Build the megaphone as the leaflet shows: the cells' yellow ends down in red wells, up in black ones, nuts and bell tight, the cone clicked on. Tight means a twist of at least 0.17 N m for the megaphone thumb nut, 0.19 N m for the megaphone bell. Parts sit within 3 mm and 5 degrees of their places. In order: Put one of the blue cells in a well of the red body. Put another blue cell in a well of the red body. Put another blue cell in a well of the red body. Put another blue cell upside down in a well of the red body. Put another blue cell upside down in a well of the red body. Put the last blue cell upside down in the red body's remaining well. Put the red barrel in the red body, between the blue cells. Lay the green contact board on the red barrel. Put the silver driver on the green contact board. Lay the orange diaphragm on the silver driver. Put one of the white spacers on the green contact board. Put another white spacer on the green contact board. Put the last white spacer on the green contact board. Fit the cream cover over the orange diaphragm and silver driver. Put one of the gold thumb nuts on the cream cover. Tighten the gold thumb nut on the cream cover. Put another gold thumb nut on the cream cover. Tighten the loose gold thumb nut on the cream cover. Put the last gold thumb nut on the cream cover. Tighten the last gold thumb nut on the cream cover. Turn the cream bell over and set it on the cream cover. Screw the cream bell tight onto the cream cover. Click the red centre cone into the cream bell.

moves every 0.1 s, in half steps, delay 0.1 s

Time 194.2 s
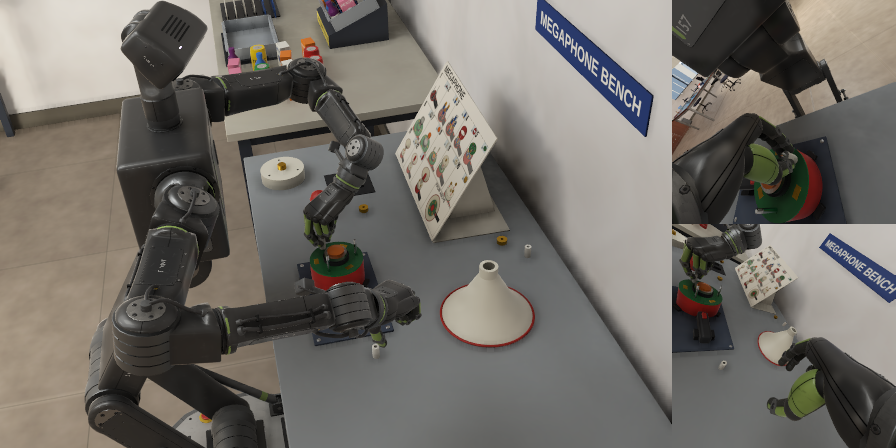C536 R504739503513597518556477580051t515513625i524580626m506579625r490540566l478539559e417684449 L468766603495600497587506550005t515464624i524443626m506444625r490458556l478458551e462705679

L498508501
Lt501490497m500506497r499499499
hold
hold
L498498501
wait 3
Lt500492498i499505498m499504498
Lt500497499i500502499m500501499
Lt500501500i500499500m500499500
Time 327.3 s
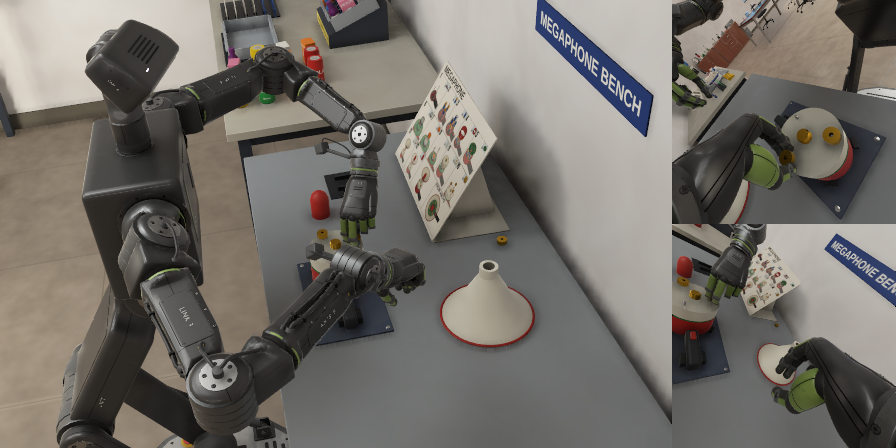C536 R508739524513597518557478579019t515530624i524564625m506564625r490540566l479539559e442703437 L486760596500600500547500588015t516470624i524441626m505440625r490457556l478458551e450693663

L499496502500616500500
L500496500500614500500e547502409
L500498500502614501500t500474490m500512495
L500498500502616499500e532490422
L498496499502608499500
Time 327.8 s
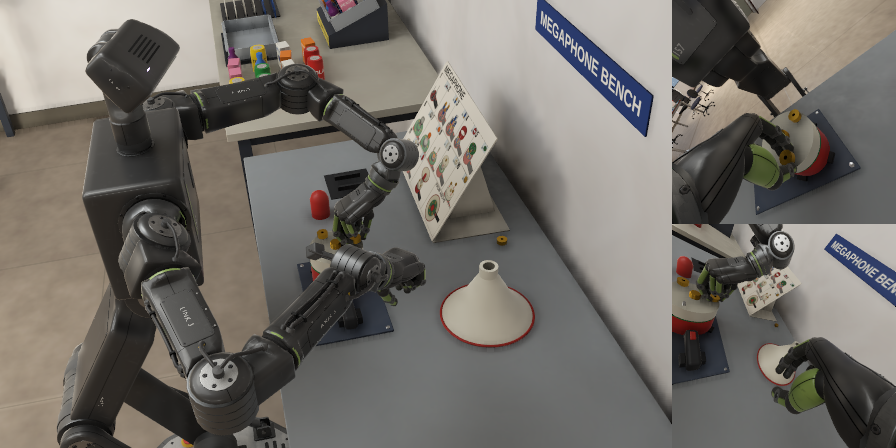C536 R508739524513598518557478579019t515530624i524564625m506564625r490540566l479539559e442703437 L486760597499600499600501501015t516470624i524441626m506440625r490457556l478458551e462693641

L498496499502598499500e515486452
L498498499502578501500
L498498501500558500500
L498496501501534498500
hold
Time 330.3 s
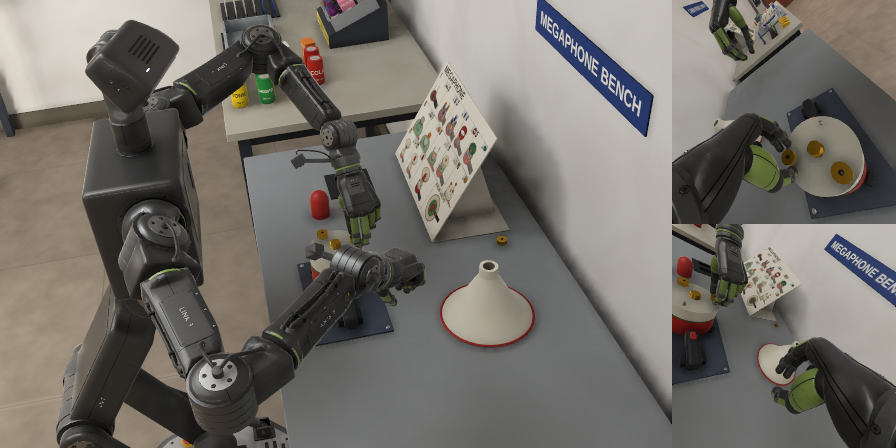C536 R508738524513597518557478579019t515530624i524564625m506564625r490540566l479539559e442703437 L487759596500600501456499590030t515476624i523431625m506431625r490460566l479461559e440672671

L496500501499464502500e502468484
L496498501499464502500
L496498501500456500500
L497498503500442500500
L501498504501430498500
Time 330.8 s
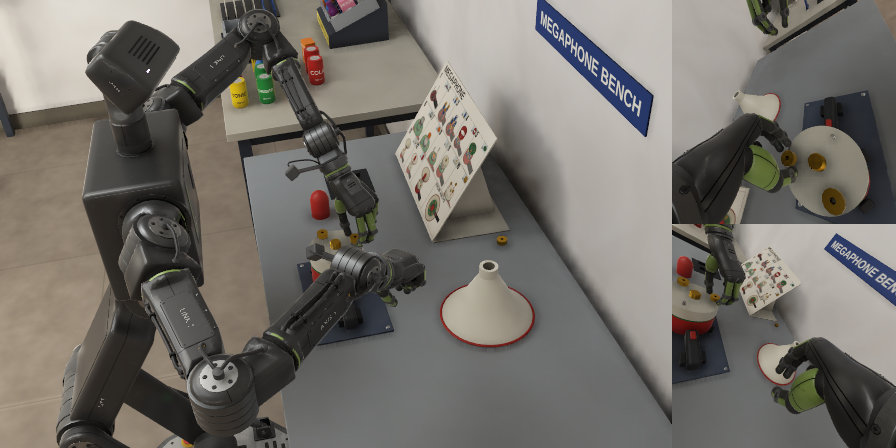C536 R508739524513597518557478579019t515530624i524564625m506564625r490540566l479539559e442703437 L487759596499600501425499566030t515476624i523431625m506431625r490460566l478461560e439675672

L501498502501418498500e524544490
L500498500501404498500
L501498498500392500500e560524440
L498500499500388500500
L498498501502394501500e561520421
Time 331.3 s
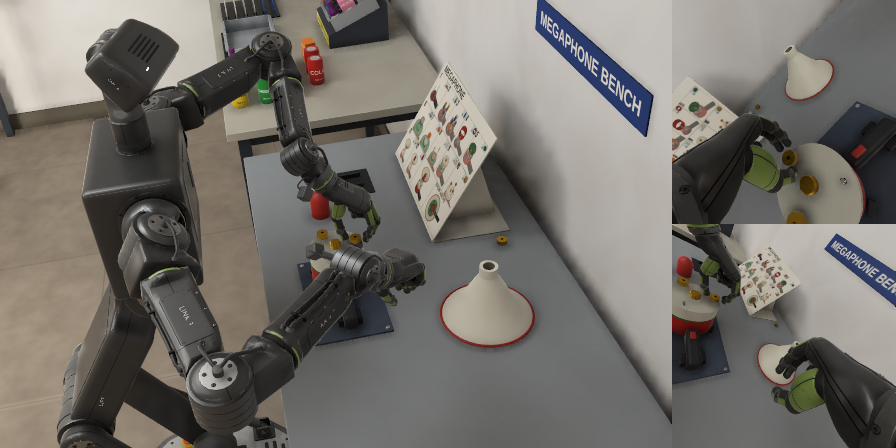C536 R508739524513598518557478579019t515530624i524564625m506564625r490540566l479539559e442703437 L487759597500600500401500486030t515476624i523431625m506431625r490460566l478461560e450684662

L496498501502408501500
L496498501502428501500e534514443
L495502503502448501500
L498498501502468501500
L496498501500486500500
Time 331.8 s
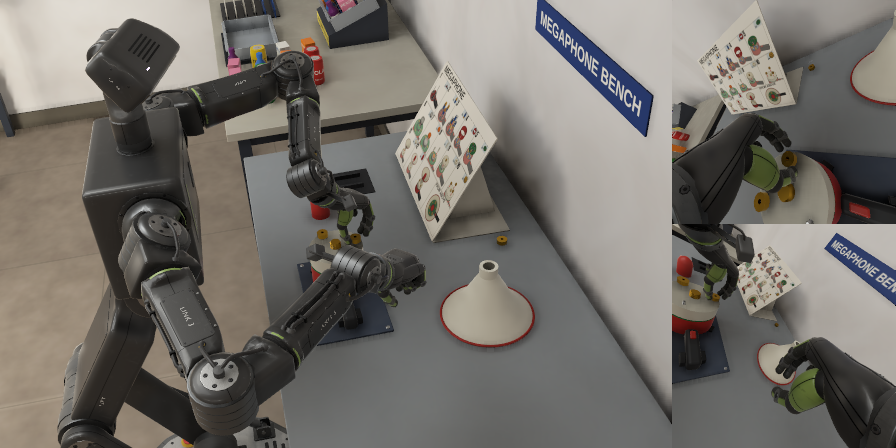C536 R508739524513597518557478579019t515530624i524564625m506564625r490540566l479539559e442703437 L487759597501600501433501426030t515476624i523431625m506431625r490460566l478461560e458688649

hold
hold
hold
L500502500501500502500t500496500i500504500m500505500
L500506500
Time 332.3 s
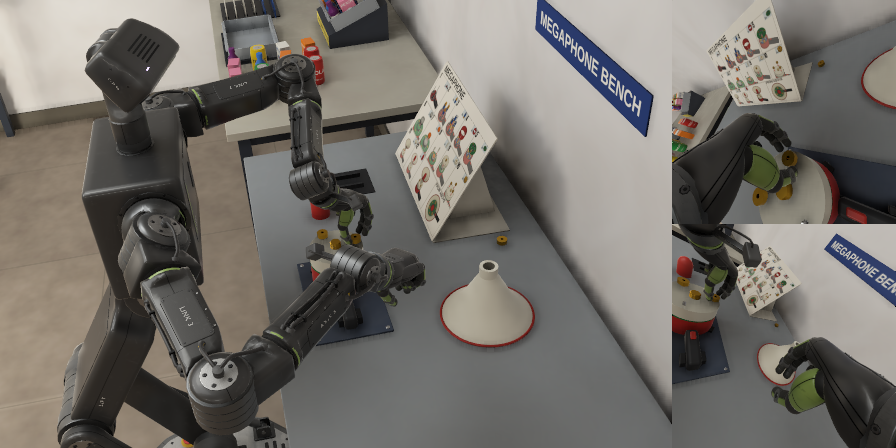C536 R508739524513597518557478579019t515530624i524564625m506564625r490540566l479539559e442703437 L487759597500600501436501423028t515475624i523432625m506432625r490460566l478461560e459689649

L498506501t500496500i500504500m500505500
Lt500501500i500504500m500505500
Li500504500m500505500
L497498503500504500500i500504500m500505500
L498498501500522500500i500504500m501500500
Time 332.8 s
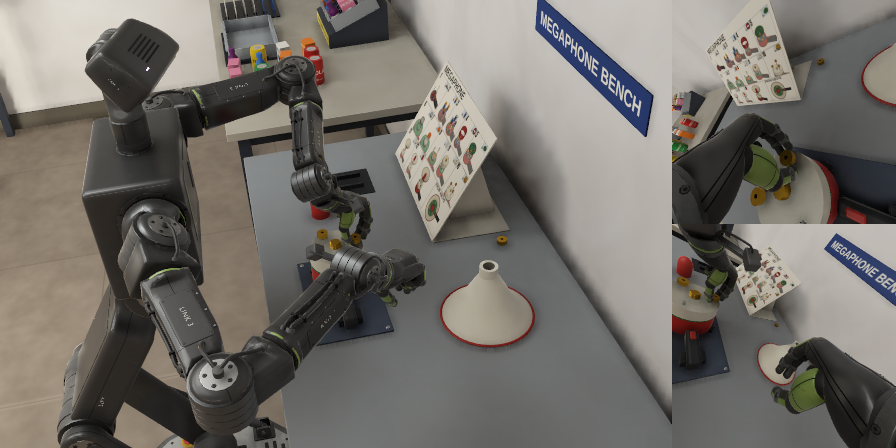C536 R508739524513597518557478579019t515530624i524564625m506564625r490540566l479539559e442703437 L487760597499600501435501424021t515475624i524438625m506439626r490460566l478461560e459689649

L498498499498544499500i500504500m500499500
L498498501498568501500t500499500i500500499m500501499e472478548
L498498501498588501500t501488497i499505498m500507497r500500499l501500499
L496498499498604499500t501479494i498509496m500511495r500500497l501500497e446476577
L496496499498610499500t502473490i498514495m499514494
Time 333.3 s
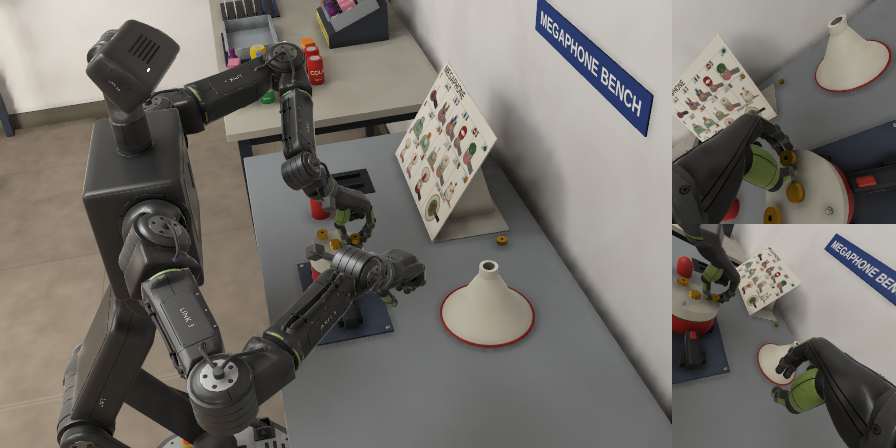C536 R508739524513597518557478579019t515530624i524564625m506564625r490540566l479539559e442703437 L487760597499600501402499482016t516472624i524440625m506440625r490460565l479461558e450684663

L496496499498610499500t502474491r500500497l501500497e438476568
L496496499498604499500r500500497l501499497
L496496499498582499500
L498496501496558499500t501476491r500500497l500500498e487464503
L498496501498544501500r500499497l500500498
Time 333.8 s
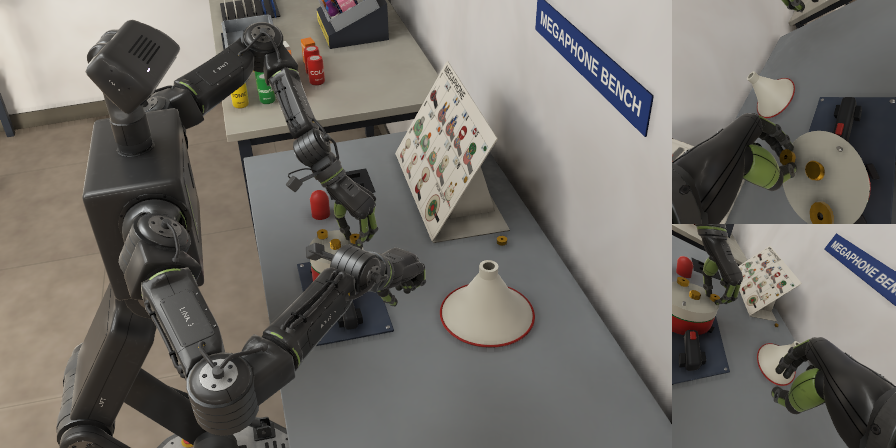C536 R508739524513597518557478579019t515530624i524564625m506564625r490540566l479539559e442703437 L487761596499600501421499561014t516470624i525441625m505441625r490460561l479460554e439676672

L496496499498540501500e507448475
L496496499498538499500
L498496501501536498500r500499498l500499499e508468479
L499496502501534498500e500514506
L498496499500532500500
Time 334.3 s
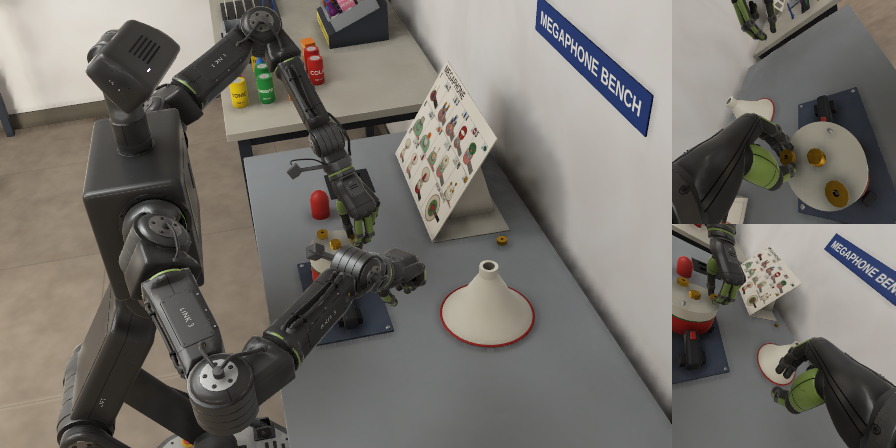C536 R508739524513597518557478579019t515530624i524564625m506564625r490540566l479539559e442703437 L487761596499600501446498584014t516471624i525441625m505441625r490459557l479459552e441669668

L498496501500534500500r499499499l500499499
L498498501500546500500t500480493i497511496m500511495
L498496501498560499500r500499499l500499499
L498496501498568499500t500477492i497512496m500512494r500499499
L498498501500582500500t500476491i497513495m500513493e529548477
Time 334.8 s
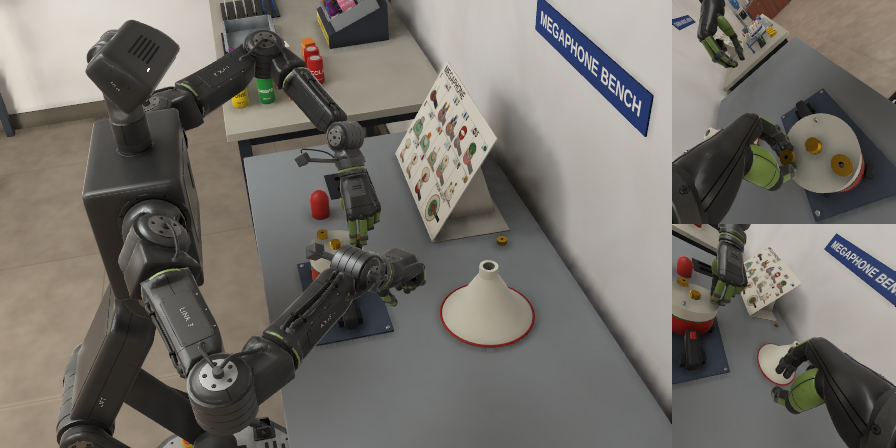C536 R508739524513597518557478579019t515530624i524564625m506564625r490540566l479539559e442703437 L487760596499600501491499600015t516471624i524440625m505441625r490458556l478458551e441687673

L498498501500600500500
L498498501500612500500e557530435
L497496503500616500500
L497496503500616500500e557508412
L497498503500616500500
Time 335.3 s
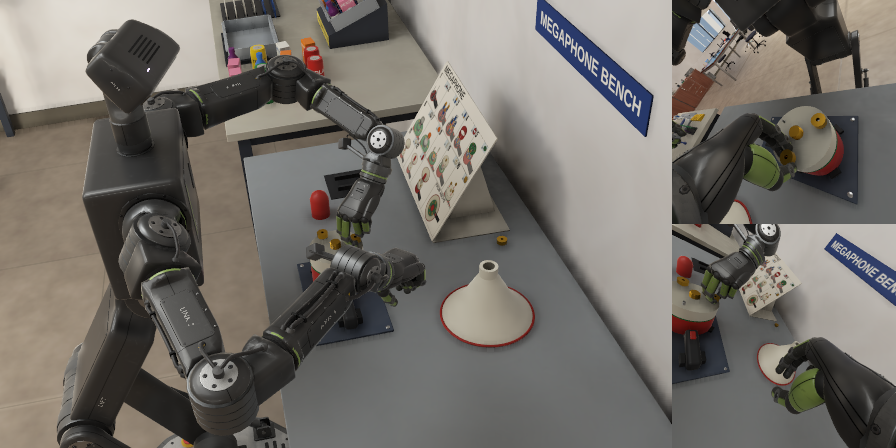C536 R508739524513598518557478579019t515530624i524564625m506564625r490540566l479539559e442703437 L486760596499600500579501561015t516470624i523440625m505441625r490457556l478458551e455694656

L499496504500616500500e543494410
L499496504502616499500
L499496502502610499500t499476491
L499496502502600499500e517488446
L499496502502586499500
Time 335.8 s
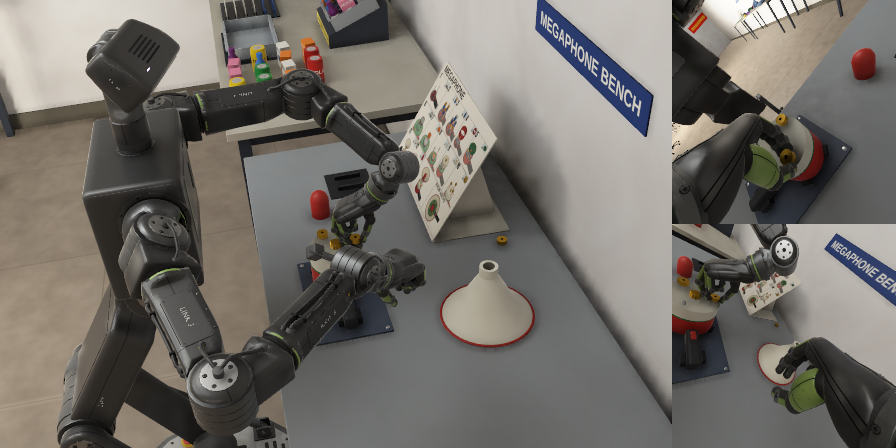C536 R508739524513597518557478579019t515530624i524564625m506564625r490540566l479539559e442703437 L486760597498600500593502464015t516470624i523440625m505441625r490457556l478458551e463692637

L499496502502566499500e504482476
L499496502501540498500
L499496502501518498500t498477491
hold
hold
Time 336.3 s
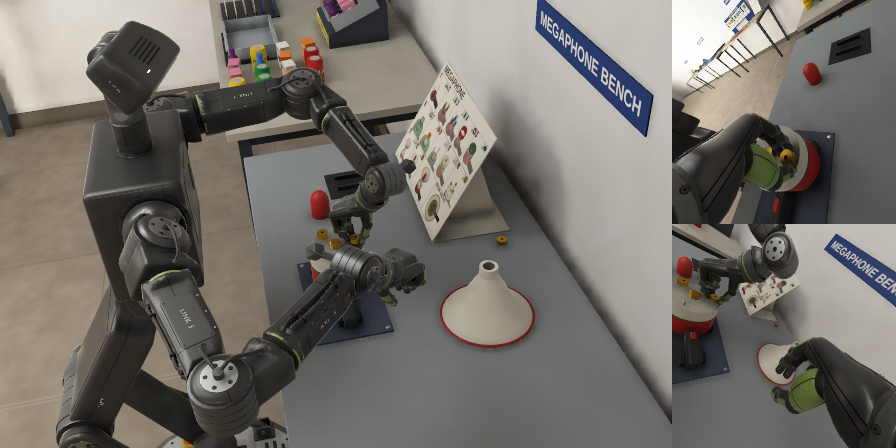C536 R508739524513597518557478579019t515530624i524564625m506564625r490540566l479539559e442703437 L487760597498600500576501435015t515470624i523440625m505441625r490457556l478458551e464690634

L498494501502494499500t499482494i499511496m500510495
L498494501502482499500t500494499i500504499m500504499
L498492499500462500500t501501500i500499500m500499500
L498490501500440500500t501503500i499496500m500497500e496506515
L498492501501416498500t501505500i500495500m500496499e493506527
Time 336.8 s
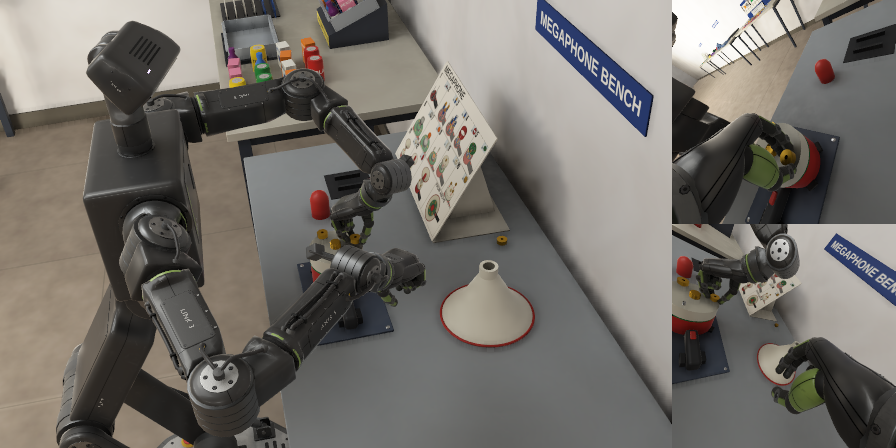C536 R508739524513597518557478579019t515530624i524564625m506564625r490540566l479539559e442703437 L487759597498600501591502459019t515472624i524437626m505438626r490457556l478458551e463691636

L498496501501398498500t500506500i499493499m500491499r500500503l500502504e487510548
L498500501500388500500t500503500i500494500m501493500r500501504l500501503
L497500503500388500500t500500501i500497500r500502507l501502506e469510575
L497498503500388500500r500500504l501500503
L498498501500388500500r500499504l500500503e454494585
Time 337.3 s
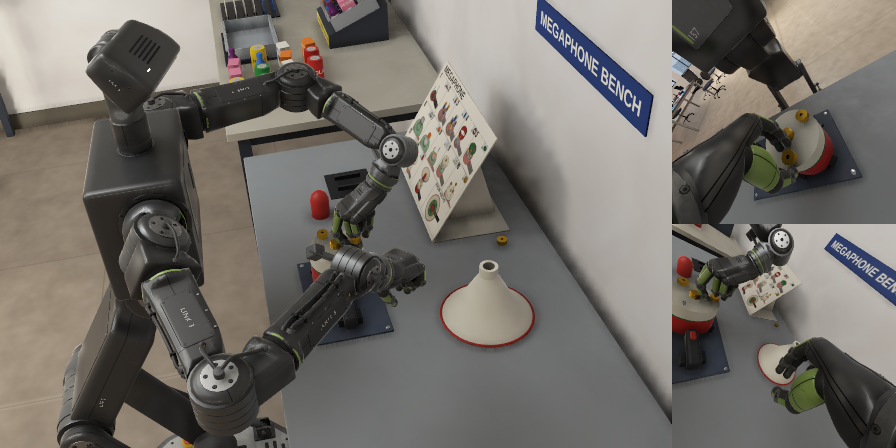C536 R508739524513597518557478579019t515530624i524564625m506564625r490540566l479539559e442703437 L487759596499600501583501555030t515476625i524431625m506430625r490459562l478460556e456693654

L498500501501386498500r500500502l500500502
L498498501501388498500e442482577
L498498501499392498500r500501501
L498498501499396498500r500501501l501500501e452456547
L496498501498414499500
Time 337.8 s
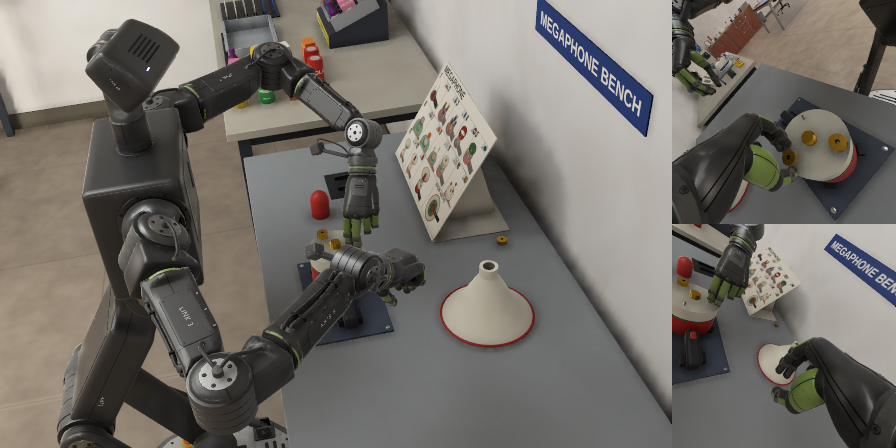C536 R508739524513597518557478579019t515530624i524564625m506564625r490540566l479539559e442703437 L487759596498600501495499600030t515476625i524431625m506430625r490459565l478460559e442686672

L496498501500432500500r500501501
L498500499501440498500r500500501l500501501
L498500499501446498500e507412467
L496498501500456500500e511426461
L496496501500464500500
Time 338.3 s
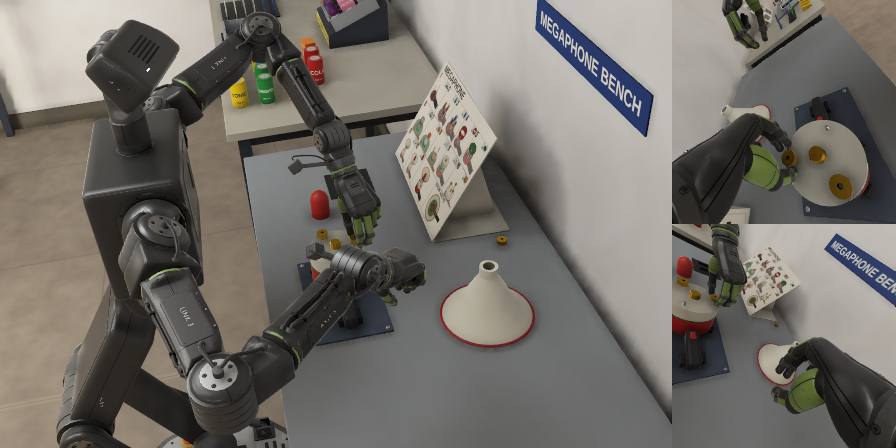C536 R508739524513597518557478579019t515530624i524564625m506564625r490540566l479539559e442703437 L487759596499600501444499583030t515476625i524431625m506430625r490460566l479461560e441668668

L496498501499466502500
L498498501500462500500
L497500503500444500500
L499498504501428498500e507558512
L501498502501414498500
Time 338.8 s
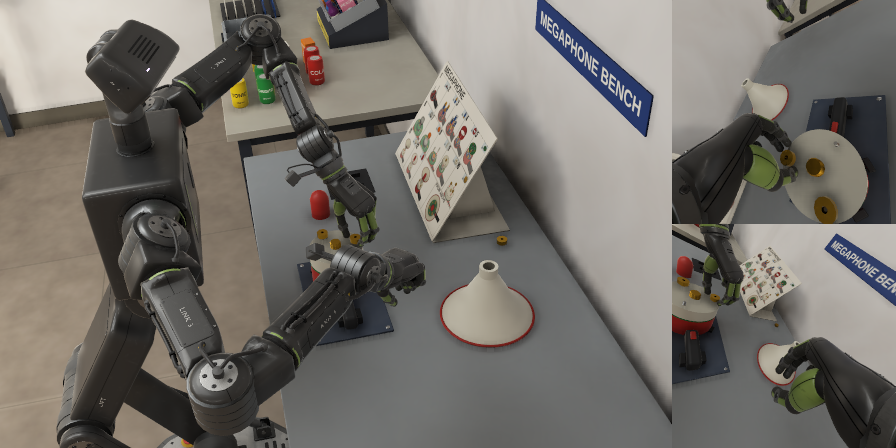C536 R508739525513597518557478579019t515530624i524564625m506564625r490540566l479539559e442703437 L487760597499600501413498549030t515476625i524431625m506430625r490460566l479461560e440676672

L502498501501402498500e543532462
L500498500502392501500
L498498499502388501500e566518418
L496498501502392501500
L498498501502404501500
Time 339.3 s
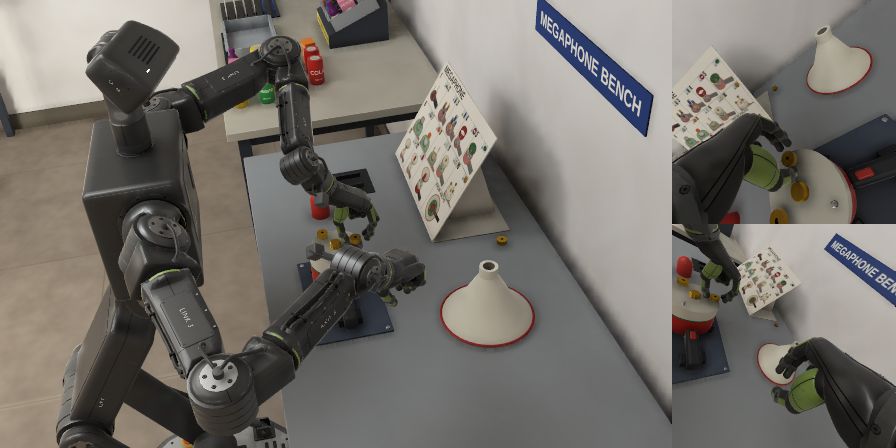C536 R508739524513597518557478579019t515530624i524564625m506564625r490540566l479539559e442704437 L487759597500600500411499455030t515476625i524431625m506430625r490460566l479461560e454683657

L496500501504422501500e536518437
L495500503504444501500
L496498501502466501500
L496498501500484500500
hold
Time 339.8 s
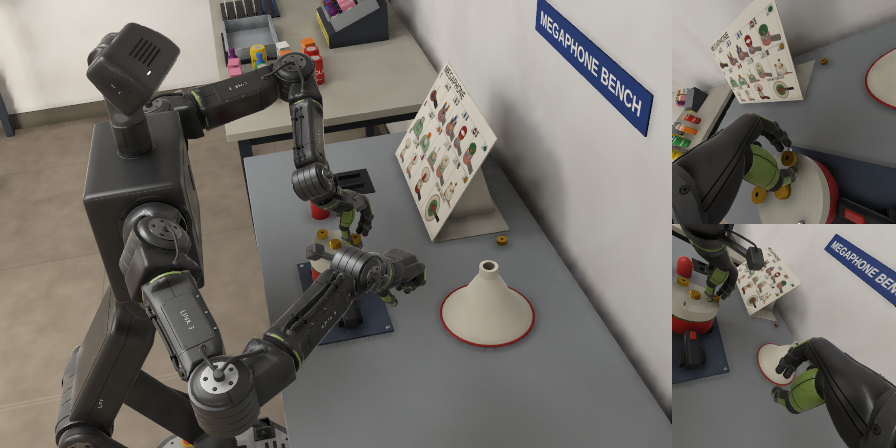C536 R508739524513597518557478579019t515530624i524564625m506564625r490540566l479539559e442704437 L487759597500600501440501420030t515476625i524431625m506430625r490460566l479461560e459687647

hold
L498502501t500495499i500503500m500503500
L498504501t500493499i500504500m500505500
L498504501t500494500i500504500m500505500
Lt500501500i500504500m500505500
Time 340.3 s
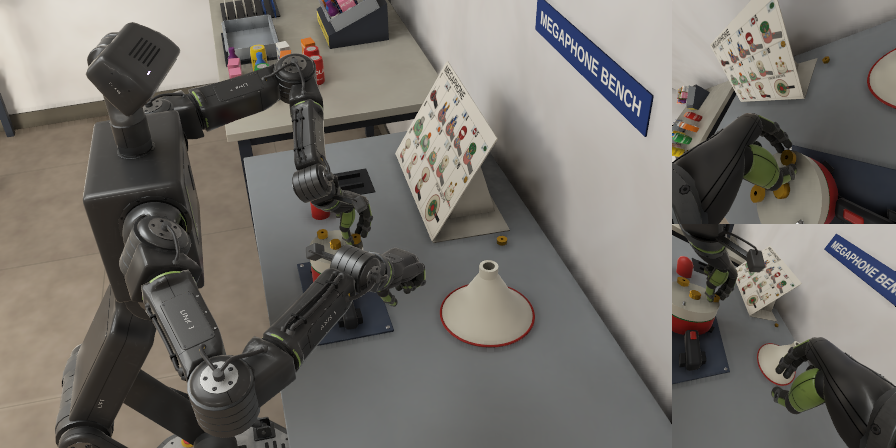C536 R508739524513597518557478579019t515530624i524564625m506564625r490540566l479539559e442704437 L487760597499600501440500420022t515471624i524435625m506435625r490460566l479461560e459688647

Li500504500m500505500
L499498504500504500500i500504500m500505500
L498498501500522500500i500504500m500499500
L498498501498544499500i500505500
L498498501498568499500i500503500e474480549
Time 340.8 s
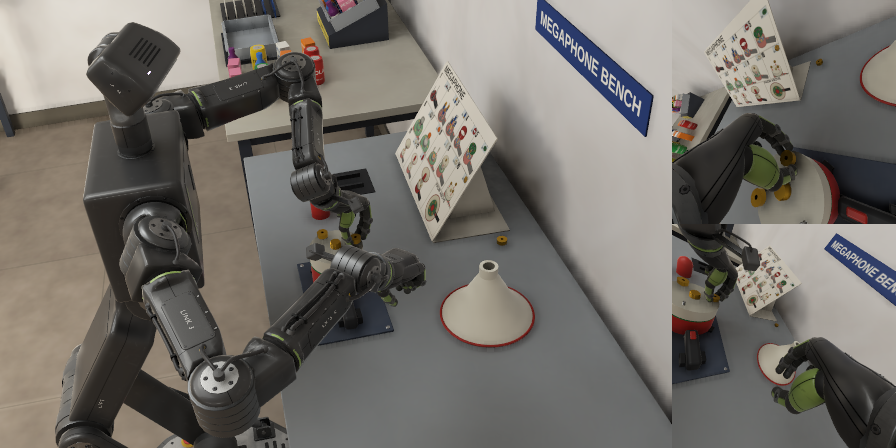C536 R508739524513597518557478579019t515530624i524564625m506564625r490540566l479539559e442704437 L487760597499600501428500431020t515474624i524440626m506437626r490460566l479461560e458687650

L498498501498590499500t500491498i499504498m500507498r500500499l500500499
L498498501500604500500t501480495i498508497m499512496r500500497l501500497e448478577
L496500501500612500500t502471490i497513495m499515494
L496498501498612499500i498514495m499512495r500500497l501499497e434480573
L496498501498608499500t501473490i498515495m500513495r500500497l501500497
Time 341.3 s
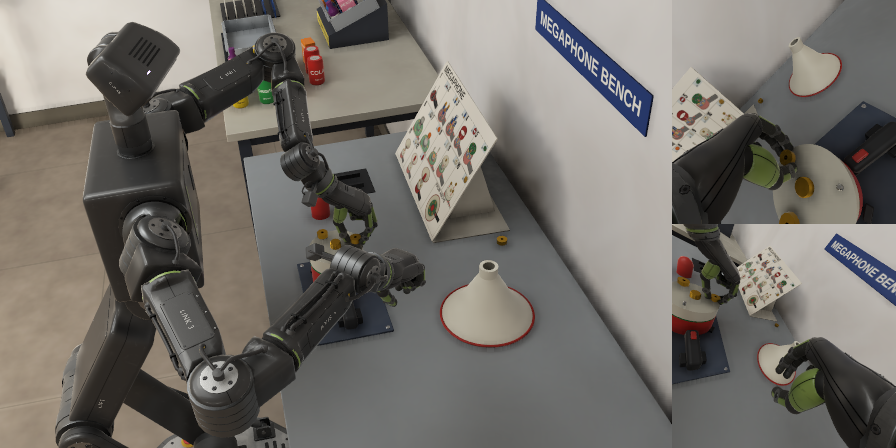C536 R508739524513597518557478579019t515530624i524564625m506564625r490540566l479539559e442704437 L487760597499600501402499519015t517470624i524440625m505440625r490460563l479461557e444681669

L498498501498590499500t500474490i497515494m500513494r500500497l501500498e467464524
L498498499496570501500r500500497l500500498
L496498499498558501500
L496498501498552499500r500499497l500500498
L499498502498542499500e510462472
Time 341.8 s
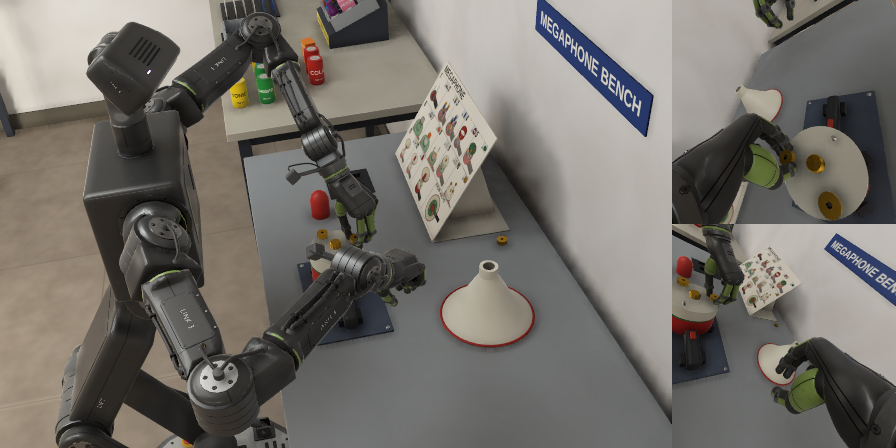C536 R508739524513597518557478579019t515530624i524564625m506564625r490540566l479539559e442704437 L487761596499600501435499576014t516470624i523441625m505440625r490460559l479461554e440668668

L499498502501534498500t500475490l500499498
L499498502501534498500t499481494i498511496m501509496r499499498e494556531
L499498502500540500500t498482494i499510496e490590543
L499498502498554501500t498480493r500499499l500499499
L498498501498568499500r500498499
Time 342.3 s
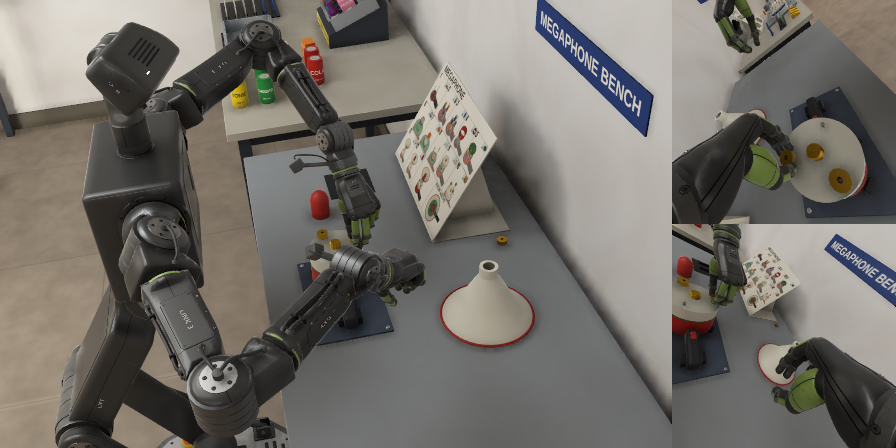C536 R508739524513597518557478579019t515530624i524564625m506564625r490540566l479539559e442704437 L487761596498600501468499595015t516471624i525441625m506440625r490458556l478459551e439682673

L498498501498578499500t499476492i497512496m499512495l500499499
L498498501500594500500t499474490i496514495m499513494l500499500e539544465
L498498501500608500500m499514494
L498498501498616499500e564524426
L498498501498616499500
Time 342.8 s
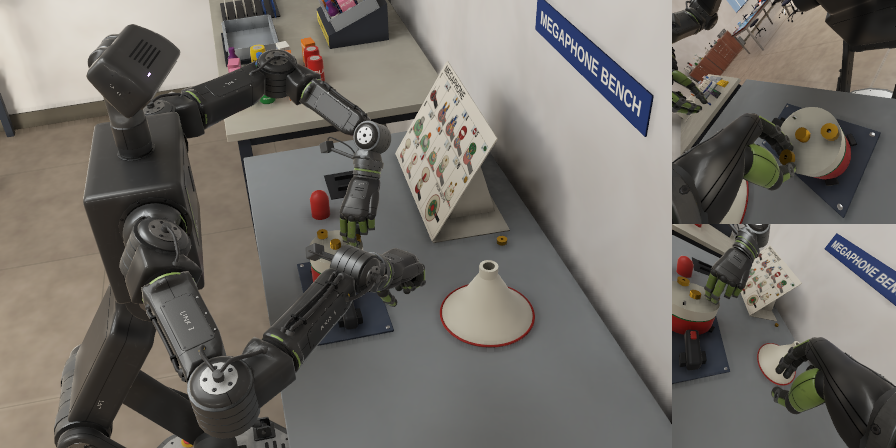C536 R508739524513597518557478579019t515530624i524564625m506564625r490540566l479539559e442704437 L486760596499600500555501584015t516470624i523440625m506440625r490457556l478458551e450694663

L498498501501616498500e558504408
L498498501501616498500
L498498501502616499500e543494412
L498498501502614499500
L499498502502606499500
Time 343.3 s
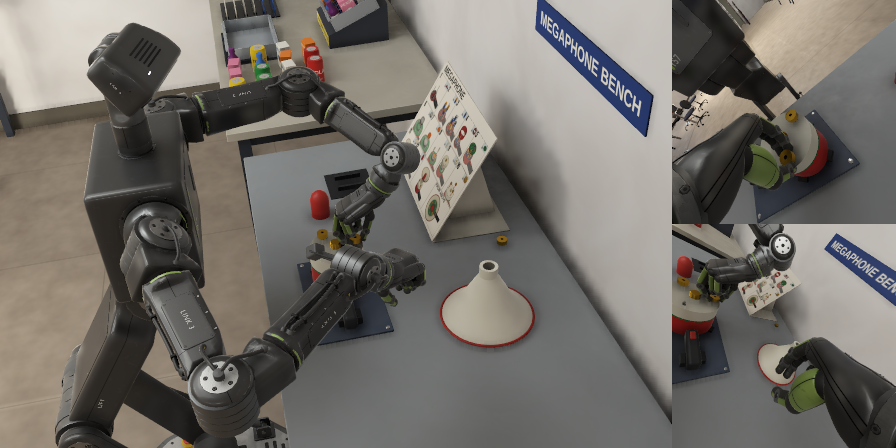C536 R508739524513597518557478579019t515530624i524564625m506564625r490540566l479539559e442704437 L486760597499600499600501492014t516470624i523440625m506440625r490457556l478458551e462694642

L498498501502592499500e515488452
L498498501502572499500
L498498501502548499500
L498496501501526498500
hold
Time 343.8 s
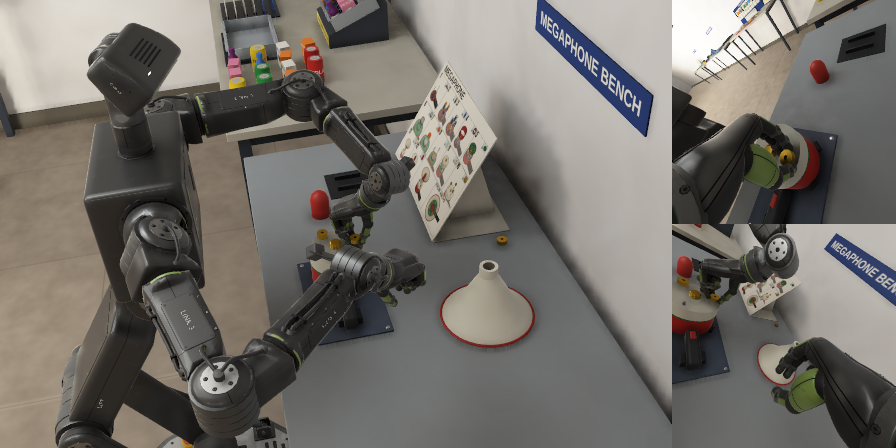C536 R508739524513597518557478579019t515530624i524564625m506564625r490540566l479539559e442704437 L487760597498600500580501440014t516470624i523440625m506440625r490457556l478458551e464692636

hold
L498496501502492499500t499483495i499510497m500509496
L498494501502482499500t500496499i500502499m500502499
L498492499500462500500t500501500i500498500m500499500e499500504
L498492499500440500500t500503500i499496500m500497500e496502514
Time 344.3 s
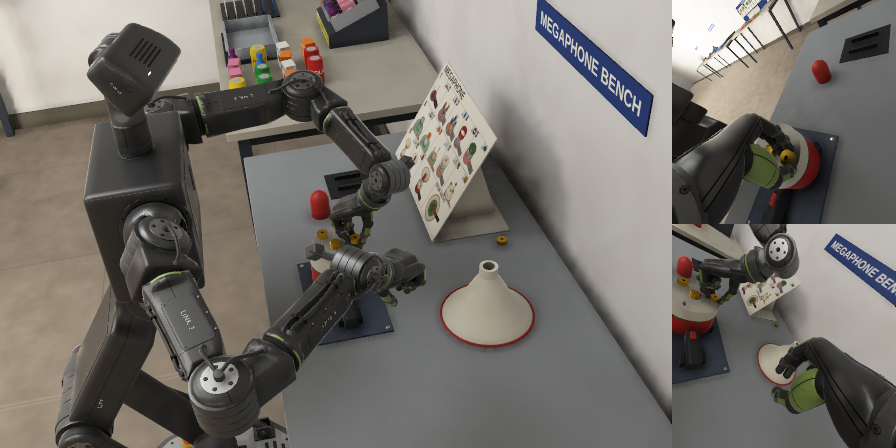C536 R508739524513597518557478579019t515530624i524564625m506564625r490540566l479539559e442704437 L487760597498600500588502452018t516472624i524439626m506439626r490457556l478458551e463692636

L498492501501416498500t500506500i499493500m500493500r500501501l500500501e491512535
L498496501501398498500t500507500i499492499m500491499r500502504l501502503e484514552
L497500503500390500500t500503500i500494500m500494500l501503504
L497498503500388500500t500499500i500498500m501498500r500501506l500501503e469504575
L497498503500386500500l500500502
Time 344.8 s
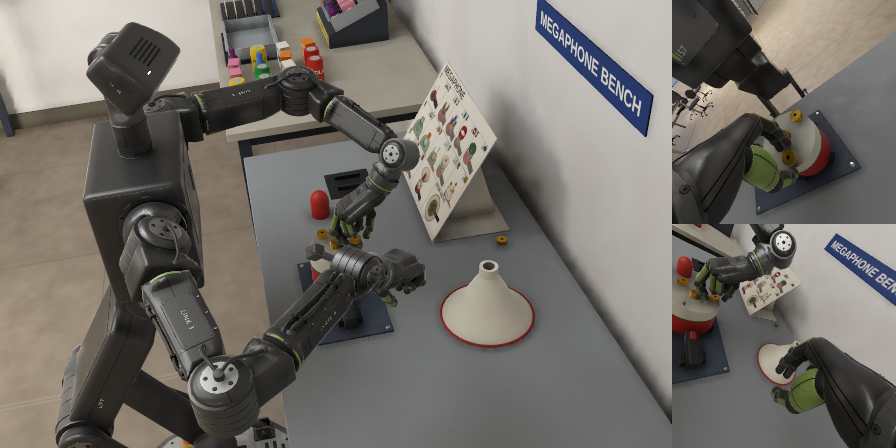C536 R508739524513597518557478579019t515530624i524564625m506564625r490540566l479539559e442704437 L486759596499600501591501541032t515477624i523430625m506430625r490459560l478461555e458694651

L498498501500388500500r500500504l500500502e452496584
L498498501500388500500
L499498502501390498500r500500502l500500502e440480575
L499500502501396498500
L498498499499402498500l501500502e455456542
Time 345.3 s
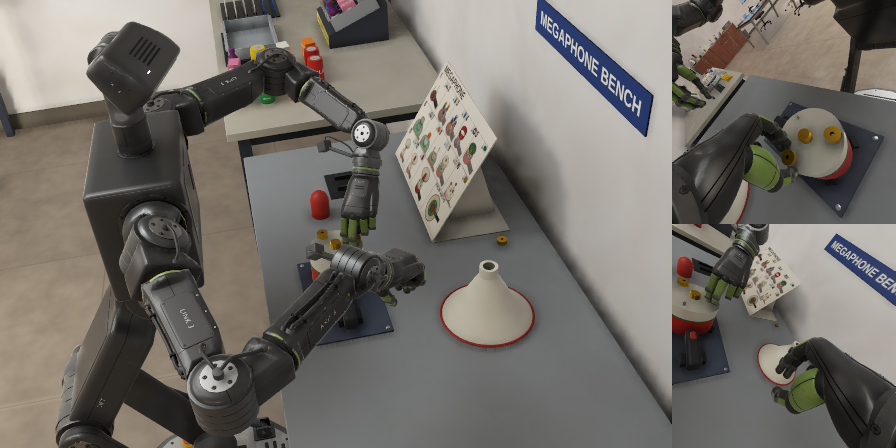C536 R508739524513597518557478579019t515530624i524564625m506564625r490540566l479539559e442704437 L487759596498600501511499599030t516476624i523430625m507430625r490459565l478460557e443690671

L498498499498416499500r500501501
L496496501498436499500
L498498501501448498500l500500501e494440492
L498500501501452498500e506420471
L498498499500456500500e509426465
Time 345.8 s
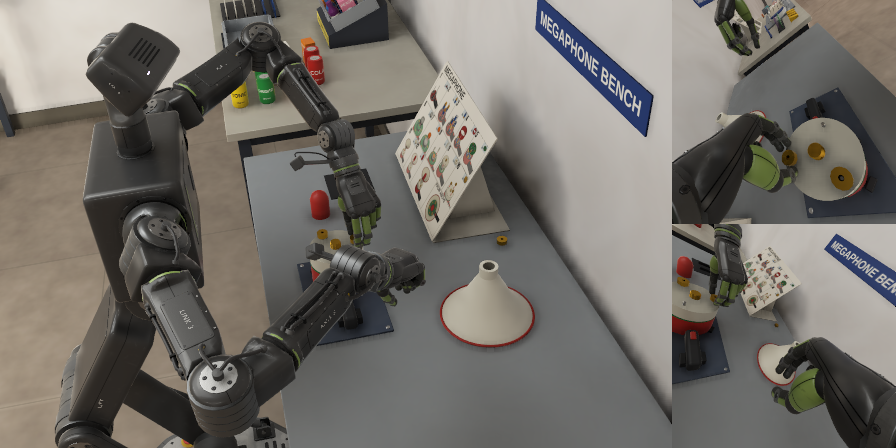C536 R508739524513597518557478579019t515530624i524564625m506564625r490540566l479539559e442704437 L487760596499600501452499587030t516476624i523430625m507430625r490460566l479461559e439674671

L496498501499458502500e505468481
L494500500499460502500e495514511
L498498501500462500500e493546525
L499498502501452498500e495570528
L499498502502428499500e503594519
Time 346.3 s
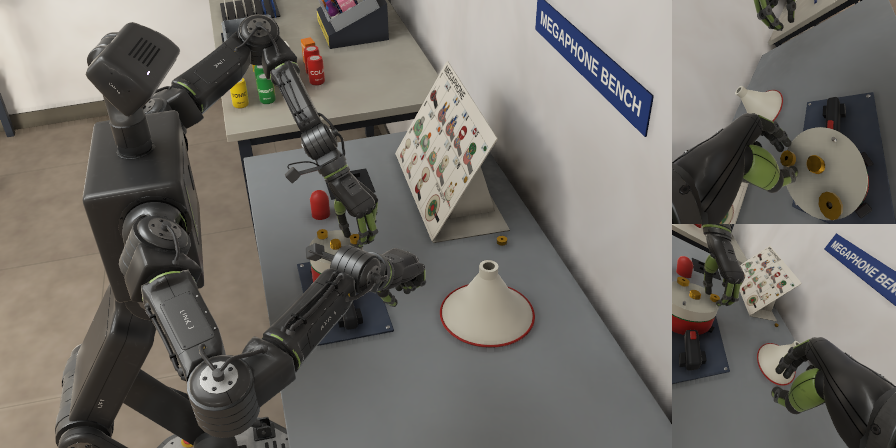C536 R508739524513597518557478579019t515530624i524564625m506564625r490540566l479539559e442704437 L487760596499600501421499562030t516476624i523430625m507430625r490460566l478461559e438678673

L501498504502408501500
L501496504500396500500
L500498500501390498500
L498500499502388499500e570522418
L498498499504390501500e568504409
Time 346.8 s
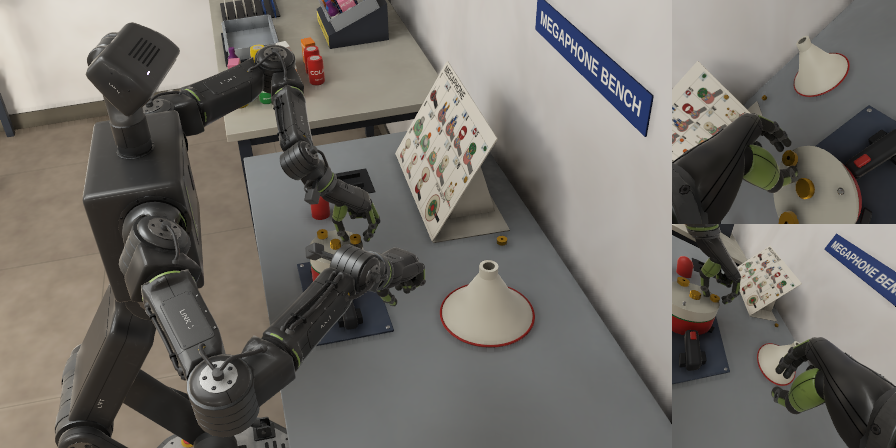C536 R508739524513597518557478579019t515530624i524564625m506564625r490540566l479539559e442704437 L487759597499600499404499471030t516476624i523430625m507430625r490460566l478461559e450691663

L496498501504402501500
L496498501502416501500e539492426
L493502502501438502500e528472443
Re502506501 L498496501502460501500e518470457
L498498501502480501500
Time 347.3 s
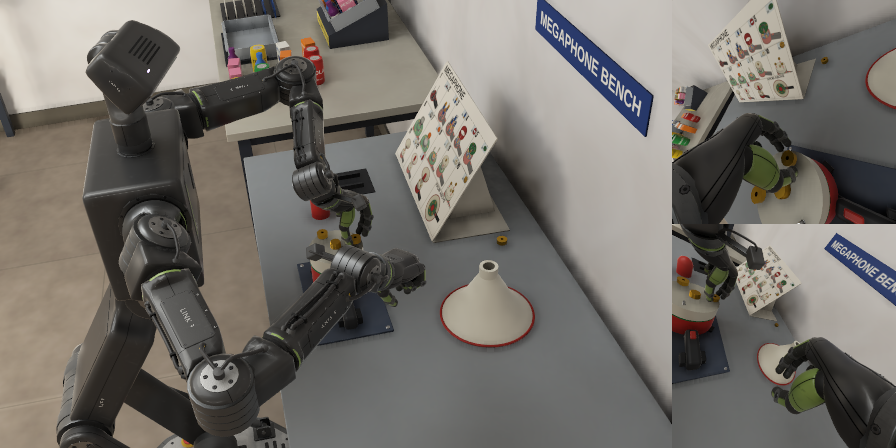C536 R508739524513597518557478579019t515530624i524564625m506564625r490540566l479539559e442703437 L487759597500600500444500417030t516476624i523430625m507430625r490460566l478461559e460688647

hold
hold
L498498501500500500500
hold
Lt499496500i500505500m500505500
L498502501
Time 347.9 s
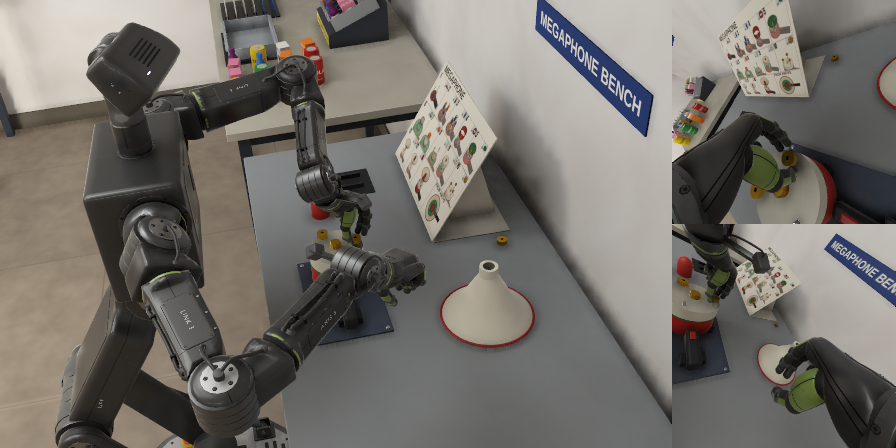C536 R508739524513597518557478579019t515530624i524564625m506564625r490540566l479539559e442704437 L487759597499600501447500415028t515475624i523432625m507431626r490460566l478461559e460688646

L498506501t500496500i500505500m500506500
Lt500496500i500505500m500506500
L499500502t500501500i500505500m500506500
Li500506500m500501500
L498500501498504499500t501494498i500502499m500503498
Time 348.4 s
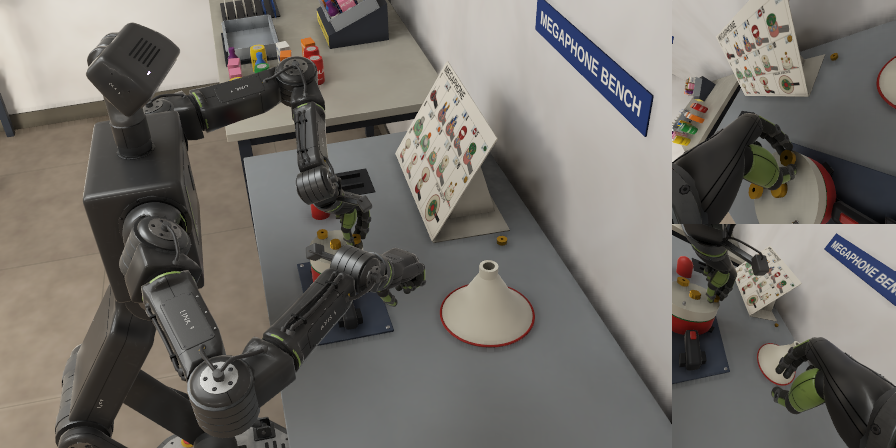C536 R508739524513597518557478579019t515530624i524564625m506564625r490540566l479539559e442704437 L487760597499600501447500415020t515474625i524439626m507438626r490460566l478461559e460689646

L498500501498520499500t502481495i499506497m499507496r500499498l501500498
L498498501501542498500t502477494i499507497m499510496r500500497
L498498501501566498500i499508497r500500497l501500497e480476536
L499498502498584499500t501479493m500510496r500500497
L499498502498598499500t502477492i498510497m500512495r500500497l500500498e453476572
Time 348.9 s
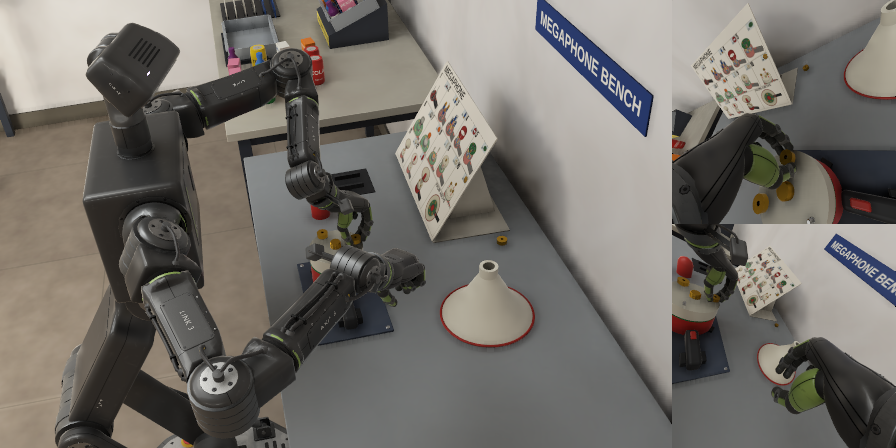C536 R508739524513597518557478579019t515530624i524564625m506564625r490540566l479539559e442704437 L487760597499600501414500449015t516470624i524440625m506439625r490460563l479460556e455685654

L499498502498606499500t502474490i497511496m500513494r500500497l500500498
L500498500500610500500t502473489i497512496r500500497l500500498e440480575
L500498500499608498500m499513494l500499498
L498498501498598499500r500499497l500499498e454470541
L498498501498590499500
